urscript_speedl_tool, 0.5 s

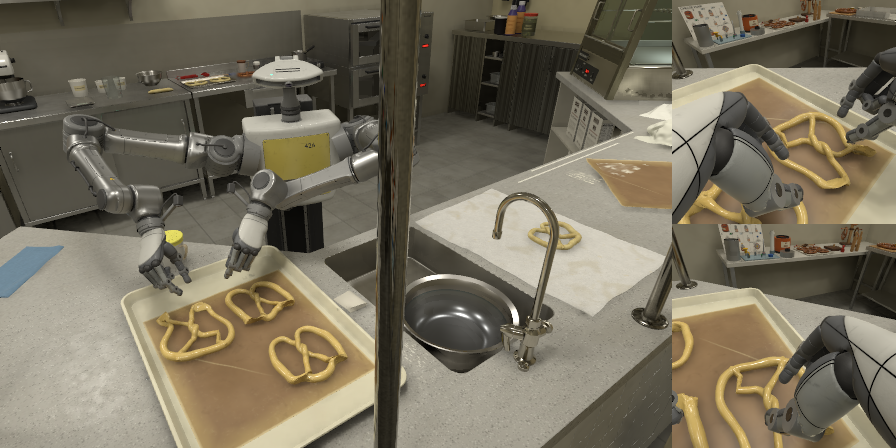R -390 654 877, 51 86 -9, -16 -1 -99, 18, tips 15 26 134, 16 75 136, 7 47 80, -11 43 71. L -290 653 940, -51 85 -10, -16 2 99, 18, tips 15 -27 135, 16 -75 136, 7 -47 80, -11 -44 72. Base. Camera 1670, -1 49 87, 100 3 0

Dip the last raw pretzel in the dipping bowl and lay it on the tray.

speedl(in_tool([0.204, -0.025, 0.112, 0.05, 0.01, -0.16]), a=5) # right
rq_move(210) # right
set_thumb([0.000, 0.000, 0.000]) # right
set_index([0.000, 0.000, 0.000]) # right
set_middle([0.000, 0.000, 0.000]) # right
set_ring([0.000, 0.000, 0.000]) # right
speedl(in_tool([-0.196, -0.061, -0.130, 0.04, 0.00, -0.02]), a=5) # left
rq_move(210) # left
set_thumb([0.000, 0.000, 0.000]) # left
set_index([0.000, 0.000, 0.000]) # left
set_middle([0.000, 0.000, 0.000]) # left
set_ring([0.000, 0.000, 0.000]) # left
set_base([0.000, 0.000, 0.000])
